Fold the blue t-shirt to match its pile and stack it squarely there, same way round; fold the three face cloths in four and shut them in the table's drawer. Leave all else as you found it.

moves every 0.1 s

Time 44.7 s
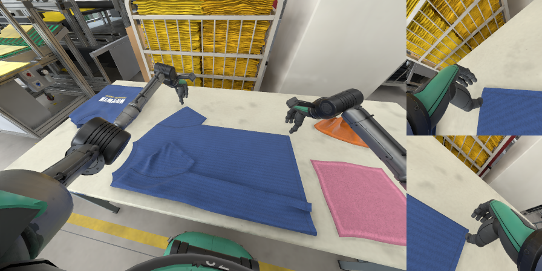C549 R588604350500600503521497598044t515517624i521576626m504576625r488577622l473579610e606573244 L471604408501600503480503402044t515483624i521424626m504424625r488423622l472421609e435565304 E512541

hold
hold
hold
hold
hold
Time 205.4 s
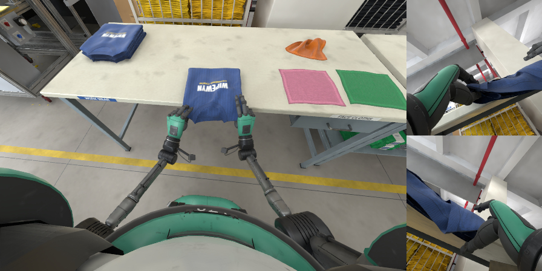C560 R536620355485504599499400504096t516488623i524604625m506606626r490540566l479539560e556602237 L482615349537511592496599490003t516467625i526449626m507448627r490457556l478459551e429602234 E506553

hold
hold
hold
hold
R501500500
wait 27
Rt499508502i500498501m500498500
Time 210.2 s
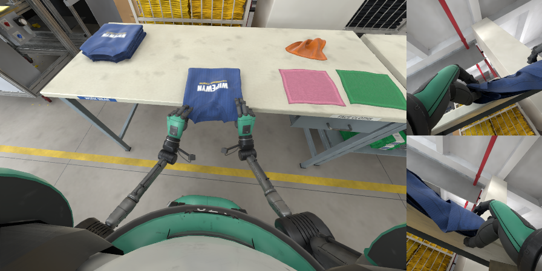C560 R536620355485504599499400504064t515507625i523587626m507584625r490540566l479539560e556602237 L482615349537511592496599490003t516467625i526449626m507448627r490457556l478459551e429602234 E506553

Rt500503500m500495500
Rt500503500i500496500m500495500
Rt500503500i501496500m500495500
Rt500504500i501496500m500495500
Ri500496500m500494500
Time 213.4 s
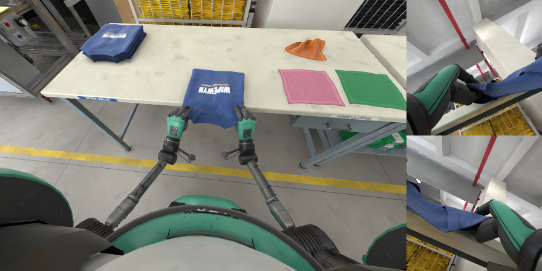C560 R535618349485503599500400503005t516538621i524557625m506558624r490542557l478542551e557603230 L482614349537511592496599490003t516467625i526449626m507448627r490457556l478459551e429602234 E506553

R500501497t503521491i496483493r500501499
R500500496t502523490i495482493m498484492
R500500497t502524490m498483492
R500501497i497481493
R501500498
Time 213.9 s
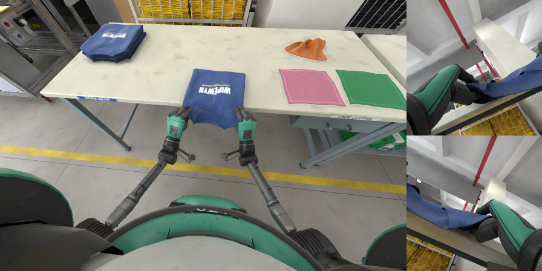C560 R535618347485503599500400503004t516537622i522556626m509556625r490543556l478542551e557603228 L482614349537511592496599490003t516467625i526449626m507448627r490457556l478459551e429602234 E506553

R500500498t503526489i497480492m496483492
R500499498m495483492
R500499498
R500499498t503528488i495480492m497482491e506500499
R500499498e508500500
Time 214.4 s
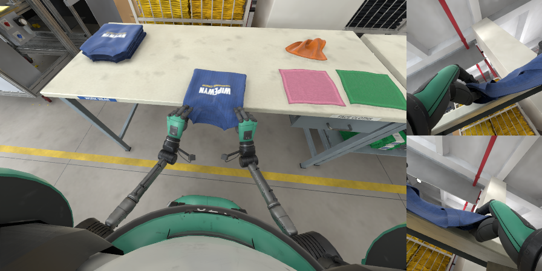C560 R535617346485504599500400504004t517536623i525554626m509556626r490543556l478542551e558603226 L482615349537511592496599490003t516467625i526449626m507448627r490457556l478459551e429602234 E506553

R500498498t502529487m496482490e507500499
Rm499481490
R500498498m499481490
hold
R500499499t503531486
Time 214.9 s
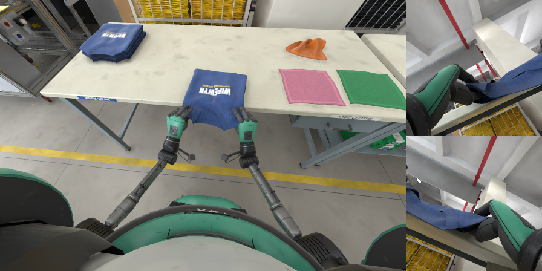C560 R535617345485504599500400504003t516535624i529552626m507555627r490543556l478542551e560603225 L482614349537511592496599490003t516467625i526449626m507448627r490457556l478459551e429602234 E506553

R500499499m498481489
hold
R500499499
hold
R500498499
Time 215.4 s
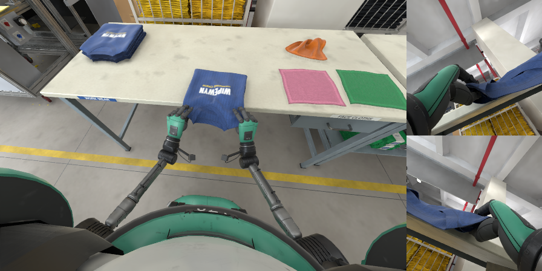C560 R535616345485504599500400504003t517535624i529552626m507555627r490543556l478542551e560603225 L482614349537511592496599490003t516467625i526449626m507448627r490457556l478459551e429602234 E506553

hold
hold
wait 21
R500496502499500499500 L500496500499500500500
R501491504497500499500e508499497 L500491500498500501500
R502486506495500499500e513498496 L499485501498500501500
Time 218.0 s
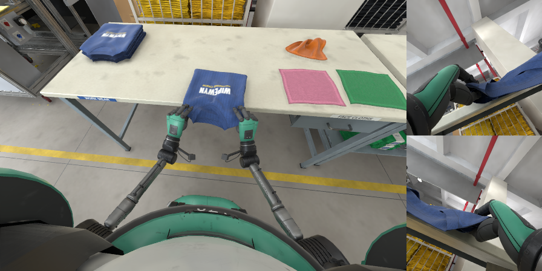C560 R535614345486506599499400506003t517535624i528552626m507555627r490543556l478542551e561603224 L482613349537512592496599488003t516467625i526449626m507448627r490457556l478459551e429602232 E506553

R502482508494499499500 L499480502497499501500
R501477511492499499500 L499475504496499502500
R502475513492500499500 L499473504496500502500
R502474513493500499500 L500471505496500502500
R502474513494500499500 L500472506496500501500
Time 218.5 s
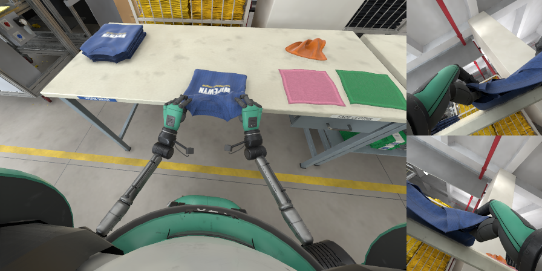C560 R536604351485518597497402518003t516535624i528552626m507554627r490543556l478542551e565602222 L482601351536520591493598482003t516467625i526449626m507448627r490457556l478459551e427601229 E506553

R502474513495500499500 L501472508497500501500
R501475513496500499500 L501472509498500501500
R501476512 L500472511498500501500
R501476512498500500500 L500473511497500501500
R501476512498500500500 L501474512497500501500
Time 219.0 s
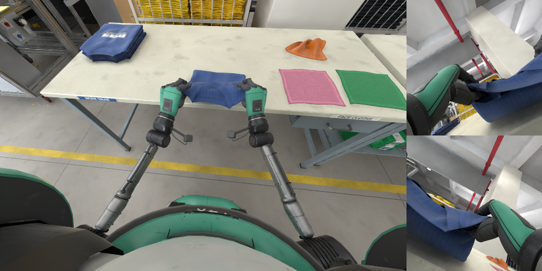C560 R536592358485525596496403525003t516535624i528552626m507554626r490543556l478542551e564602225 L482587356536525590491597476003t516467625i526449626m507448626r490457556l478459551e428601231 E506553

R501477512497500500500 L501474514498500501500
R502478512t503532486 L501475515498500501500
R502478512498500499500 L502475515
R501478511 L502475514499499501500
R501478511499500500500i491483493 L501476515499499501500
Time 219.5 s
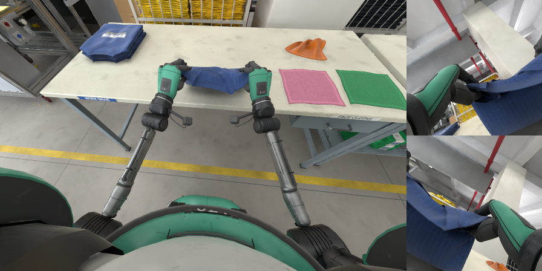C560 R537581364486529595495404529003t516534624i528552626m507554626r490543556l478542551e562602231 L483575363535529589489596473003t516467625i525449626m507448626r490457556l478459551e431602238 E506553

R501478512499500500500 L501476515498500500500
R501478512498500500500i492481492 L501475515
R501478513i495480491m498482490 L502475515499500501500
R502478513t504533485i496480491 L502476515
R502479514499500500500m498482490 L501476515499500501500
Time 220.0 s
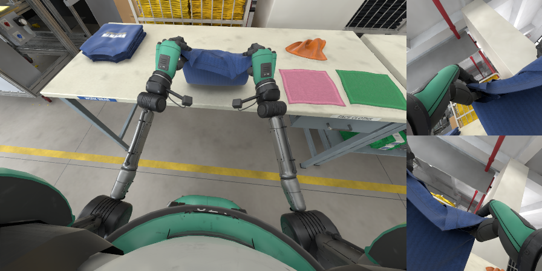C560 R538570371486531594495405531004t515534624i524552626m507553626r490543556l478542551e560601239 L484563371535531588488595471003t516467625i525449626m507449626r490457556l478459551e435602249 E506553

R502479514 L501476516
R501479515499500499500 L501476516499500500500
R501479515 L502477517
R501479515499500500500 L502477517
R502479514 L502477517
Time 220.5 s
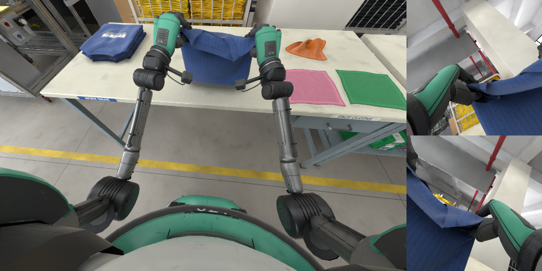C560 R539560379486533593495406533004t516534624i525552626m507553627r490543556l478542551e559598250 L485551380535533588488594469003t516467625i525449626m507449626r490457556l478459551e439599261 E506553

R502479514 L501477516499500501500
R501479513 L501476516
R501479513499500500500 L501476516
R501478512 L502476516
R502478512 L502476515e501487523
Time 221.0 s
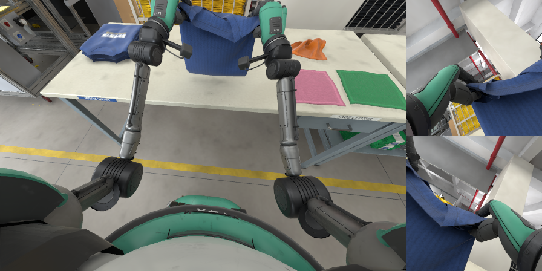C560 R539549386486534593495406534004t516534624i525552626m507553627r490543556l478542551e558594260 L486539388534534587487594468003t516467625i525449626m507449626r490457556l478459551e441593273 E506553

R501477511 L502476514e496485523
R501477510 L501476514e492484523
R501476509 L500474513e492482522
R501476508 L501475512e491481521
R501475508 L501474512e491480521
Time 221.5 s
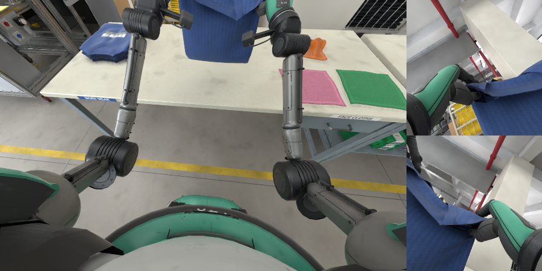C560 R540537392486534593495406534004t516534624i525552626m507553627r490543556l478542551e557588268 L487527396534534588487594468003t516467625i525449626m507449626r490457556l478459551e438584285 E506553

R501477507 L501477511e491481519
R501480506e507489512 L500480510e495483515
R500484504 L500484507e499487510
R501489502 L500488504e501492507
R500494500 L500494501e501496504
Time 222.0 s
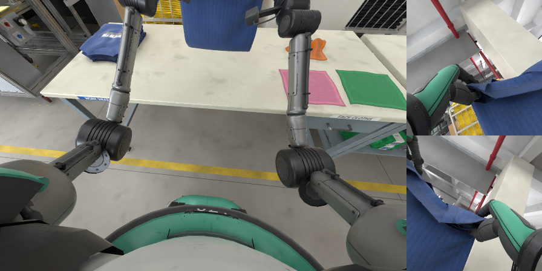C560 R540528395486534593495406534004t516534624i525552626m507553627r490543556l478542551e558583274 L487518400534534587487594468003t516467625i525449626m507449626r490457556l478459551e436577292 E506553

Le500499501
hold
hold
hold
hold
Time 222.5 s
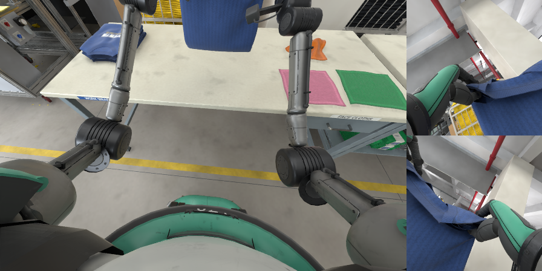C560 R540528395486534593495406534004t516534624i525552626m507553627r490543556l478542551e558583274 L487517400534534587487594468003t516467625i525449626m507449626r490457556l478459551e436576292 E506553

L500499500
hold
hold
hold
hold
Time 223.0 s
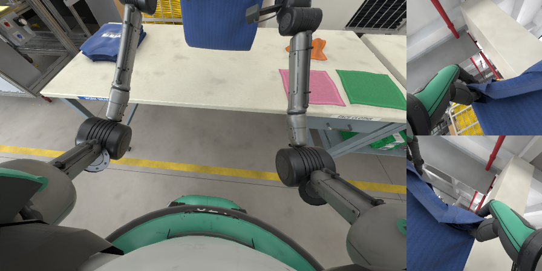C560 R540528395486534593495406534004t516534624i525552626m507553627r490543556l478542551e558583274 L487517401534534588487594468003t516467625i525449626m507449626r490457556l478459551e436576292 E506553

hold
hold
hold
hold
hold
B502504500
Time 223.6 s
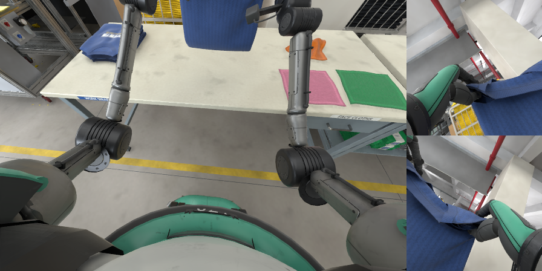C560 R540528395486534593495406534004t516534624i525552626m507553627r490543556l478542551e558583274 L487517401534534588487594468003t516467625i525449626m507449626r490457556l478459551e436576292 E506553

B505509500
B508516500
B510522500
B513528500
B517533500
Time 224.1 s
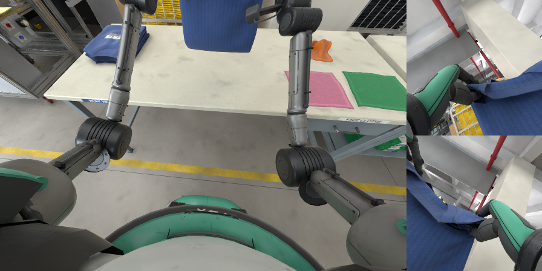C560 R540528395486534593495406534004t516534624i525552626m507553627r490543556l478542551e558583274 L487517401534534588487594468003t516467625i525449626m507449626r490457556l478459551e436576292 E506553

B519538500
B522543500
B524548500
B526553500
B527557500
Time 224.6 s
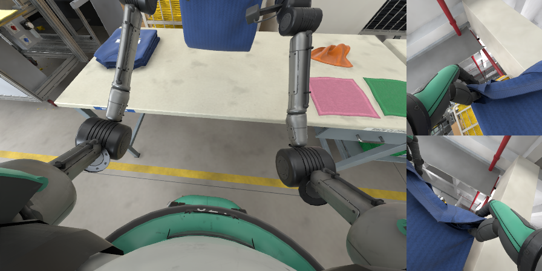C560 R540528395486534593495406534004t516534624i525552626m507553627r490543556l478542551e558583274 L487517401534534588487594468003t516467625i525449626m507449626r490457556l478459551e436576292 E506553

B529560500
B531562500
B532565500
B533567501
B534569501
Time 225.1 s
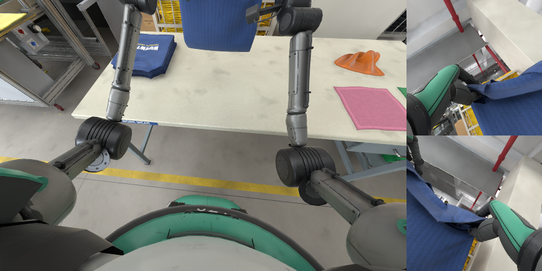C560 R540528395486534593495406534004t516534624i525552626m507553627r490543556l478542551e558583274 L487517401534534588487594468003t516467625i525449626m507449626r490457556l478459551e436576292 E506553

B535569500
B535570500
B534569500
B534568500
B533567500
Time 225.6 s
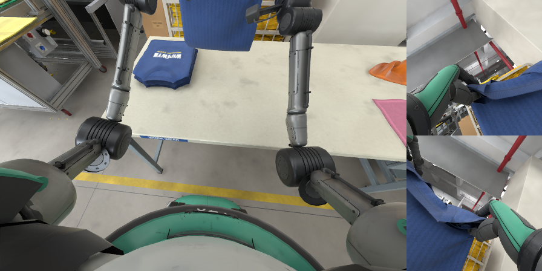C560 R540528395486534593495406534004t516534624i525552626m507553627r490543556l478542551e558583274 L487517401534534587487594468003t516467625i525449626m507449626r490457556l478459551e436576292 E506553

B532566500
B531563500
B530560500
B528556500
B526552500
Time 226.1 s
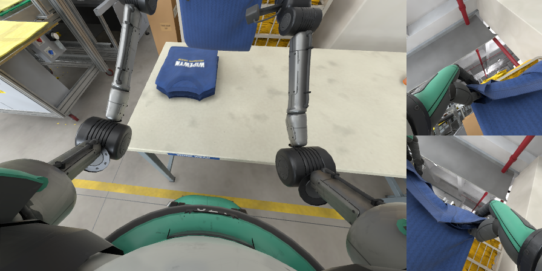C560 R540528395486534593495406534004t516534624i525552626m507553627r490543556l478542551e558583274 L487517401535534587488594468003t516467625i525449626m507449626r490457556l478459551e437576292 E506553

B524548500
B521544501
B519539500
B516533500
B514528500
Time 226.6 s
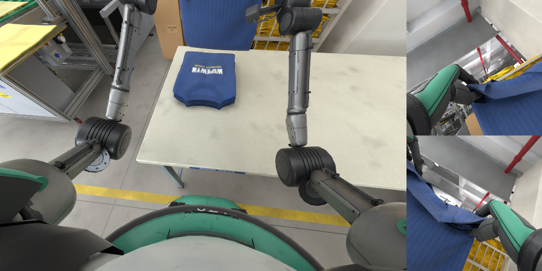C560 R541528395486534593495406534004t516534624i525552626m507553627r490543556l478542551e559583274 L487517401535534587488594468003t516467625i525449626m507449626r490457556l478459551e437576292 E506553

B511522500
B508516500
B505509500
hold
hold
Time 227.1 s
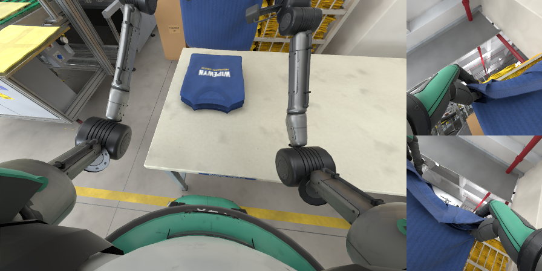C560 R540528395486534593495406534004t516534624i525552626m507553627r490543556l478542551e559583274 L487517401535534587488594468003t516467625i525449626m507449626r490457556l478459551e437576292 E506553

hold
hold
hold
hold
hold
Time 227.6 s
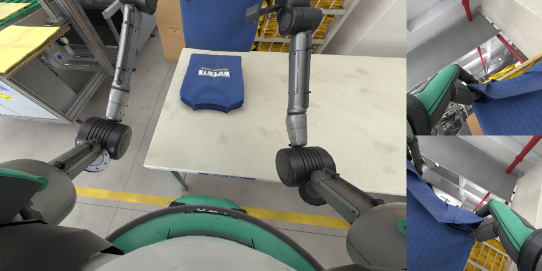C560 R540528395486534593495406534004t516534624i525552626m507553627r490543556l478542551e558583274 L487517401534534588487594468003t516467625i525449626m507449626r490457556l478459551e436576292 E506553

hold
hold
hold
hold
hold
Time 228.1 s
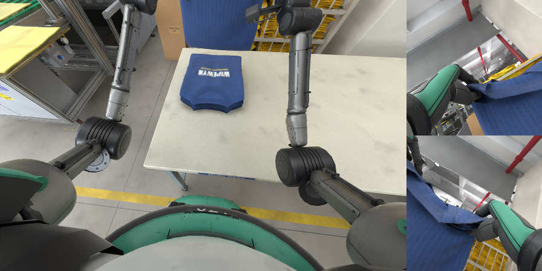C560 R540528395486534593495406534004t516534624i525552626m507553627r490543556l478542551e558583274 L487517401534534588487594468003t516467625i525449626m507449626r490457556l478459551e436576292 E506553

hold
E500498
E497482
E493457
E489436
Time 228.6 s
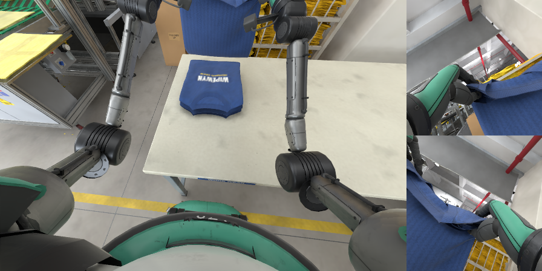C557 R539529394485534593495406534004t516534624i525552626m507553627r490543556l478542551e558584274 L486518400534534588488594468003t516467625i525449626m507449626r490457556l478459551e436577291 E505549

E489432
E492451
hold
hold
hold
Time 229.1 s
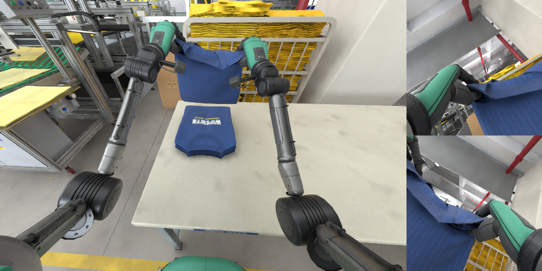C543 R532533393482534592494406534004t516534624i525552626m507553627r490543556l478542551e556588273 L479523396530534589489594468003t516467625i525449626m507449626r490457556l478459551e433582285 E503536

hold
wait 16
R500499502 L500499502
R499499505e504496504 L499499505
R498499509e506494506 L498500509
R498500512e506492508 L497501512
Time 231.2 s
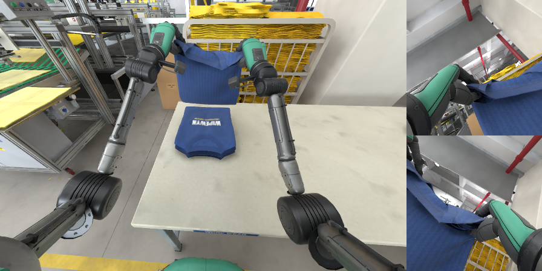C543 R532533395481534592494406533004t516534624i525552626m507553627r490543556l478542551e557587275 L479523398530534589489594468003t516467625i525449626m507449626r490457556l478459551e433580286 E503536

R498501515m498481489 L498500515
R498500517 L498500517
R497500517 L498501518
R498500517t504534485 L497501518
R498501517 L497501517
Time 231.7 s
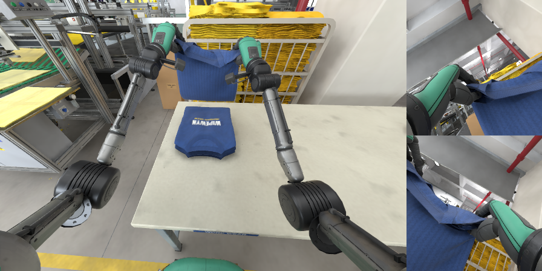C543 R531534403481534592494406534003t515534624i525552626m506553627r490543556l478542551e557581280 L478523407530534589489594468003t516467625i525449626m507449626r490457556l478459551e433575290 E503536

R498502518 L498502517
R498502518 L498503517
R498502517 L498503518
R499503517 L499504517
R499504517 L500505517
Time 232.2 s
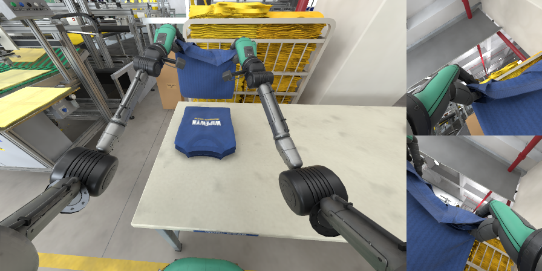C543 R530535413481534592494406534004t515534624i525552626m506553627r490543556l478542551e557574285 L477525416530534589489594468003t516467625i525449626m507449626r490457556l478459551e433568294 E503536

R500506516 L500507516
R500508515 L500508515
R500510514 L499511513
R500511512 L499512512
R500513509 L499514509
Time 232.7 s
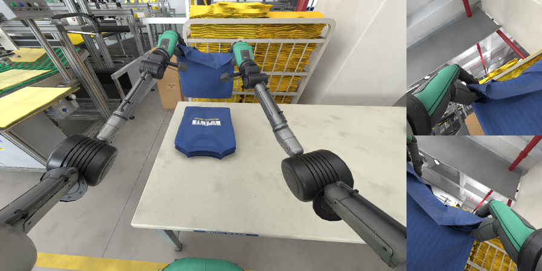C543 R530540421481534592494406533004t515534624i525552626m506553627r490543556l478542551e558566289 L477530424530534589489594468003t516467625i525449626m507449626r490457556l478459551e434561297 E503536

R501515506 L500516506
R501516503 L501517502
R500517500 L500518499
R500518498 L500518497
R500517498 L500518496
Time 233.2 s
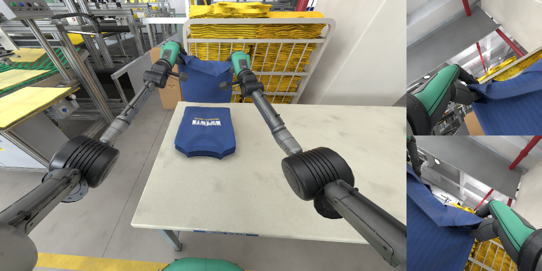C543 R530549422481534592494406534004t515534624i525552626m506553627r490543556l478542551e558566289 L477539425530534589489594468003t516467625i525449626m507449626r490457556l478459551e434563297 E503536

R500516496 L500516494
R500515494 L500515492499500500500
R500512490499500500500 L499513488
R500509487 L500510485499500501500
R500507485499500499500 L499508483499500501500
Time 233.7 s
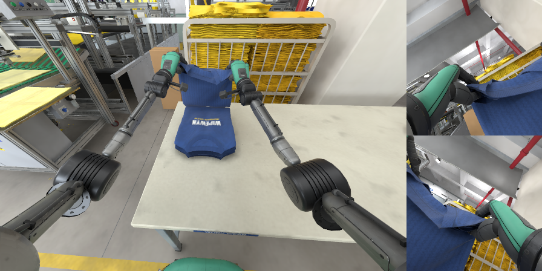C543 R530556419481535592494406534004t515534624i525552626m506553627r490543556l478542551e558573285 L477547421530535589489594467003t516467625i525449626m507449626r490457556l478459551e434572292 E503536

R500506485499500499500 L499506483499500500500
R500504486 L499505484499500500500
R500503488499500500500 L500503486499500500500
R500501490 L500501489
R500500493499499500500 L500500492
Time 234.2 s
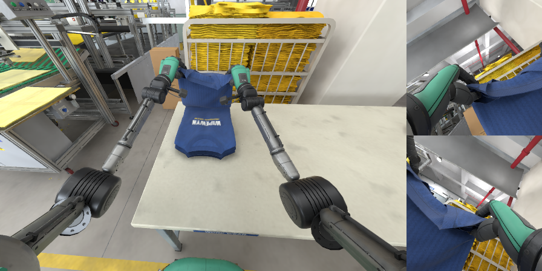C543 R530559412482537591493407536004t515534624i525552626m506553627r490543556l478542551e558581280 L476550413530537588488593465003t516467625i525449626m507449626r490457556l478459551e433580287 E503536

R500500496 L500500495
R500498498500500500500
L500500500499500501500
hold
R500500500 L500499500500500500500
